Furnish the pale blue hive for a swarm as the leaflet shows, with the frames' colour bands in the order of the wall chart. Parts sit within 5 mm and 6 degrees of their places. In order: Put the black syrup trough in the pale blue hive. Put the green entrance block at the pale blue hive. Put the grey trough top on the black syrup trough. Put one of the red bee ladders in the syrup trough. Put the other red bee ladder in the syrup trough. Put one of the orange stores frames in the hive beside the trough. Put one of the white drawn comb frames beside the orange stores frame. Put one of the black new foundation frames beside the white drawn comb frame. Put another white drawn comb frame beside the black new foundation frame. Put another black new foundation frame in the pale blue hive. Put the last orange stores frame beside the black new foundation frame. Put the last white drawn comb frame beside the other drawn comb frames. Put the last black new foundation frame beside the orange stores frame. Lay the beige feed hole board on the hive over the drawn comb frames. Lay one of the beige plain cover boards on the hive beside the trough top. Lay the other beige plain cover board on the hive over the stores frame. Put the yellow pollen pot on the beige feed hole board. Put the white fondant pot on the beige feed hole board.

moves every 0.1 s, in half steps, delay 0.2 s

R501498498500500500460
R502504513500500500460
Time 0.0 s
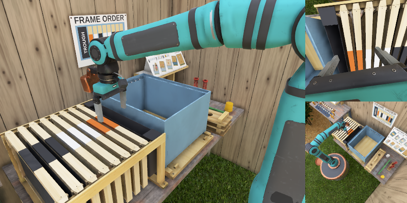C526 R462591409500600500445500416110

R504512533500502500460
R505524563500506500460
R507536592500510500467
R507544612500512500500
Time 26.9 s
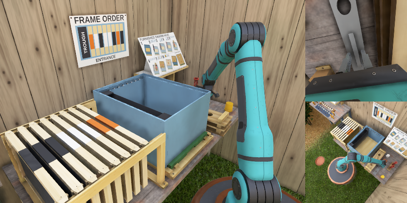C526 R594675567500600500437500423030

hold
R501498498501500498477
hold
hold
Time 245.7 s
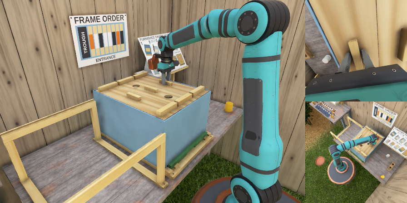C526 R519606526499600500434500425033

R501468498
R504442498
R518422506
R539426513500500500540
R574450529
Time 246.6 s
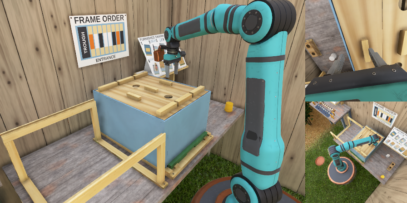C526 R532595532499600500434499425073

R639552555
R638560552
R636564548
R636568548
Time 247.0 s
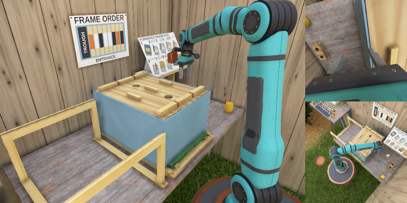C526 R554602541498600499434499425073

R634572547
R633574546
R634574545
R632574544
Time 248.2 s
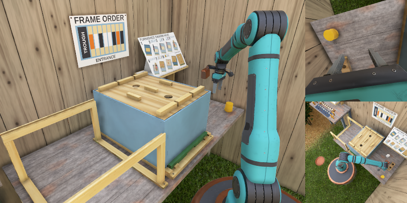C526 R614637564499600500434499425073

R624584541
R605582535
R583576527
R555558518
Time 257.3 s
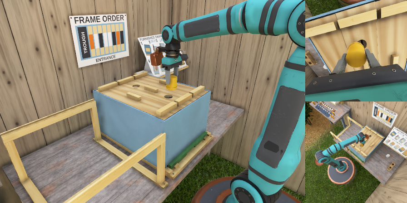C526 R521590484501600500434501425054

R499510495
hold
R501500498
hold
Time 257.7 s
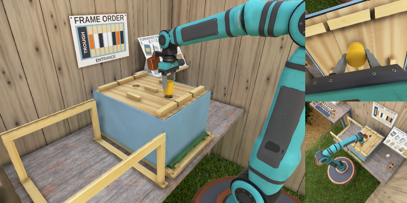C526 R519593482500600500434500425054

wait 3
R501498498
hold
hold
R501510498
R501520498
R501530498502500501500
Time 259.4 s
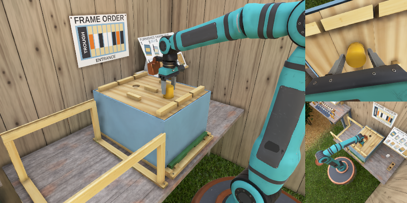C526 R519600482499600501434500425068

hold
R501468498
R503438499
R504406505500496500500
R509398517500490500500
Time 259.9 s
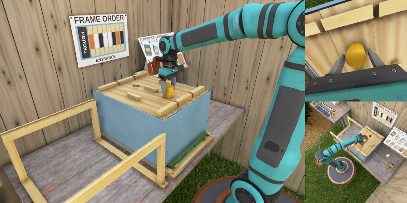C526 R519598482500600500434500425068

R519422550498474499500
R533456586499458497506
R545494618499444497500
R551518636499436497500
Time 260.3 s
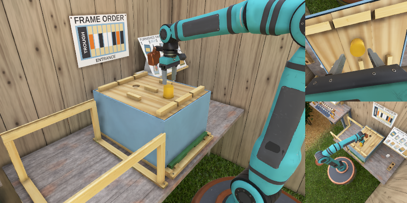C526 R521584487500600500442500418074

R554534642500432496500
R553542644502432497500
R553544644502432497500
R554548642502432497500
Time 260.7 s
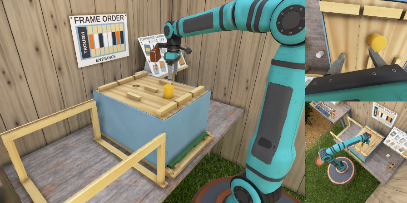C526 R528587506501600500469500405074

R554548642502432497500
R553550644502432497500
R552552643502432497500
R550554642504432498500
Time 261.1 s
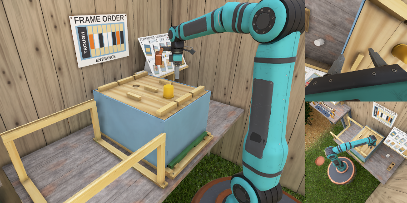C526 R537596531502600501509501400074

R549556639504432498500
R547558638504432498500
R547562638504432498500
R546566637505430496500
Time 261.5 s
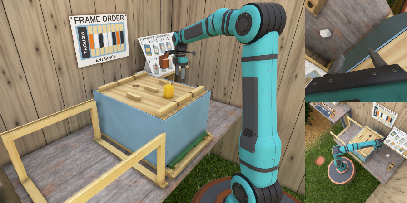C526 R543603550503600503540501408074

R542572635506430497500
R537578632507428495500
R526590623510428494500
R516604613512426491500
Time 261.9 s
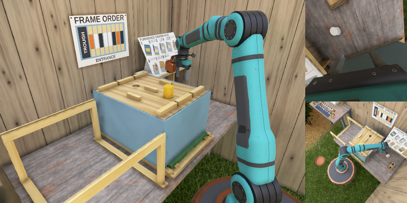C526 R550614572502600505571502429074

R498620596517428491500
R484630583519430490500
R470636573521436491500
R462634566521442491500
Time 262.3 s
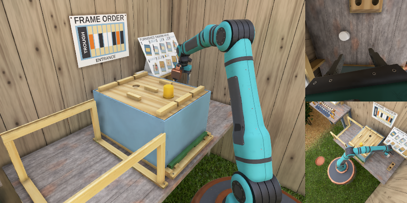C526 R552630590503599512592502462074

R460620558517454494500
R465602549514466496500
R474574533508478498500
R486548520
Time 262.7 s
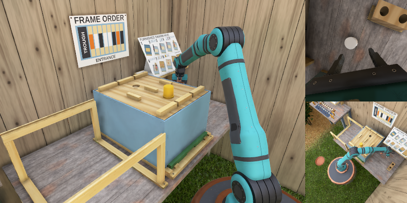C526 R547651600502597523600501491074

R493526508
R499510502
hold
R500500500
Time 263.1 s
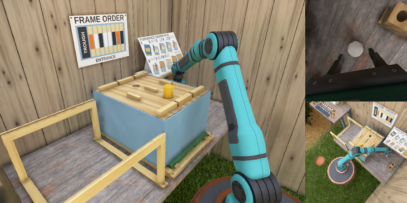C526 R544659604501597525600500498074

hold
hold
hold
hold
hold
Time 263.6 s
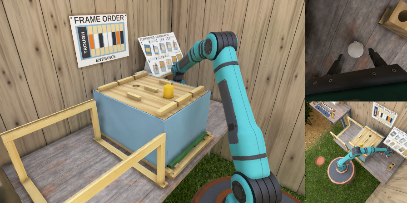C526 R544660604500597525600500498074

hold
R499494497
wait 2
R501514503
R500532507503500499500
R500546512
R500548512
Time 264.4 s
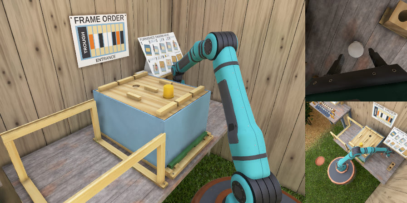C526 R544661604500597526600500498074

R499540509
R500532507
R500520504
hold
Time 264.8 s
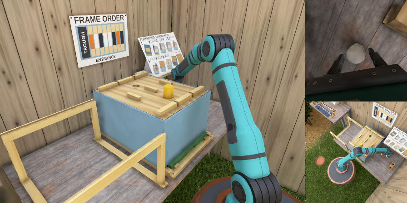C526 R544669606501596526600500498074

hold
R501496498500500500475
hold
hold
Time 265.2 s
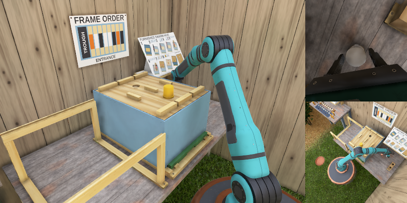C526 R544670607501596526600500498062

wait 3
R503470495
R508442491500502500500
R521406475501508503500
R530380460501514503500
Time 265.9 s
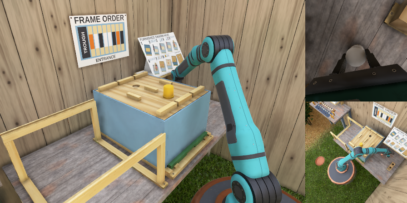C526 R544668606501596526600500498053

R530364455501518503500
R520352458500518500500
R506348466498518499500
R495346469498520499500
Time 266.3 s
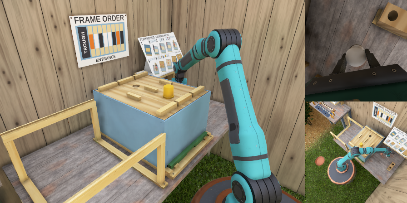C526 R549649601502596526599501490053

R485348470498520499500
R476350465498522499500
R462356457500524500500
R449366445500526500500
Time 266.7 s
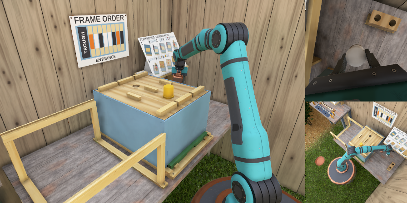C526 R547627596505597525598500480053

R432380431500528500500
R421396420501530498500
R413408411501532498500
R409418406503532499500
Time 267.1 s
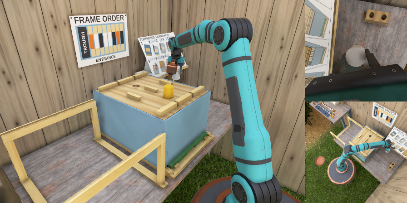C526 R538608587509597524594500466053

R407422400502534501500
R404430398502534501500
R403438396500534500500
R400448394500532500500
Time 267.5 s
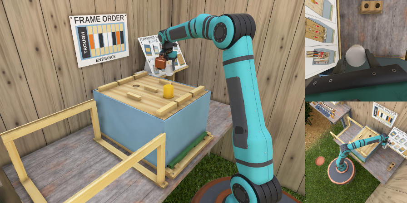C526 R524596573513596523586500449053

R398458393500532500500
R396466389499532502500
R396474389499532502500
R394480388499532502500
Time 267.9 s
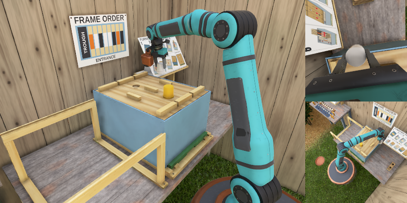C526 R508589557517596520576500435053

R394484388500534500500
R394490388500534500500
R394498388500534500500
R397506390499532502500
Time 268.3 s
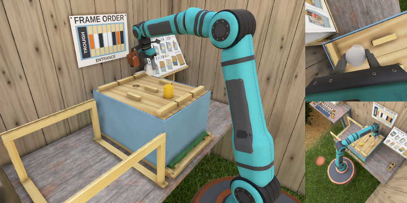C526 R492587540521596517563500423053

R412518405499526502500
R432528426499520502500
R458530453500512500500
R478528474
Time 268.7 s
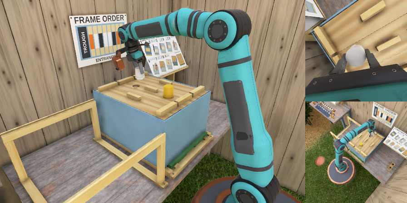C526 R477589525523596514551500414053

R491518488
hold
R499502497
hold
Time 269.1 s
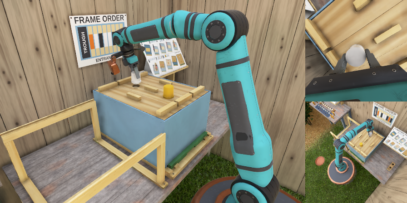C526 R474593522523596513548500412053

hold
hold
R501508498
R499520497
R499532497
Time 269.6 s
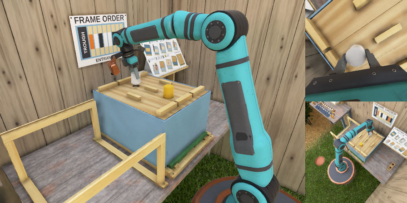C526 R474593522523596513548500412053

R498532499500502500500
R501524498
R501514498500500500514
hold
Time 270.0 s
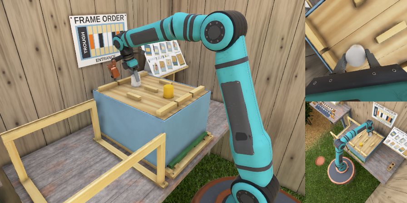C526 R474599522523596513548500412053

hold
hold
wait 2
R496474495
R489450491
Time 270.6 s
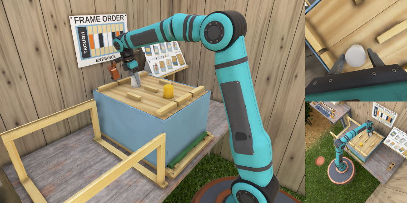C526 R474600522523596513548500412067

R487422486
R491408479499500502500
R517410466497502505500
R547418451495502509500
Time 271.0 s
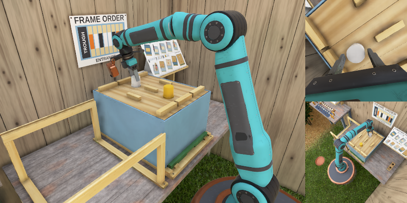C526 R473593521523596513548500412067

R575424437494500510500
R592428428494500510500
R596432426493500512500
R595436428493500512500
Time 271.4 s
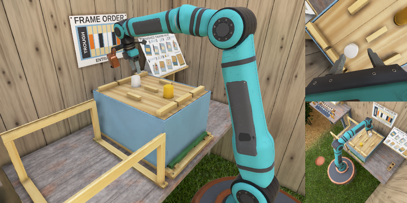C526 R479580514519598511548500412067

R582444439494500510500
R564454449496500507500
R542468467
R526478478
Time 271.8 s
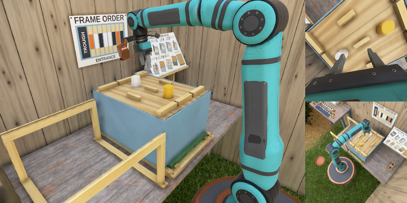C526 R493571503513599507548500412067

R514486487499500502500
hold
R505494496
hold
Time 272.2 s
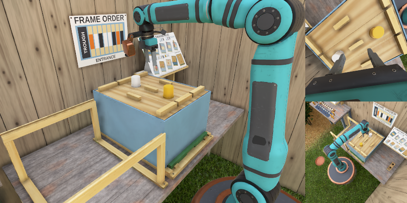C526 R498567500512599507548500412067

hold
hold
hold
hold
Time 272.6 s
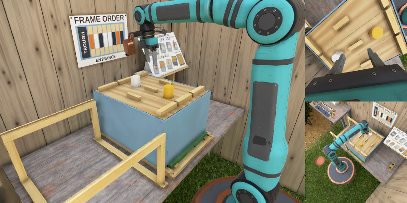C526 R498567500512599506548500412067

hold
hold
hold
hold
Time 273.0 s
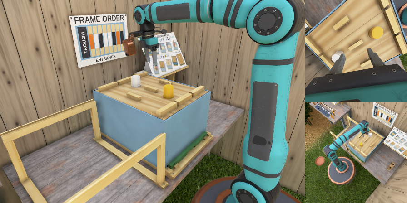C526 R498567500512599506548500412067

hold
hold
hold
hold
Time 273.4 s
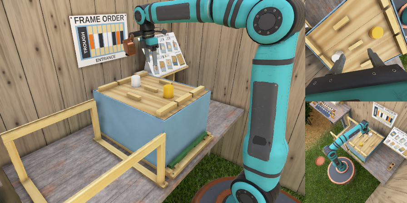C526 R498567500512599506548500412067

done
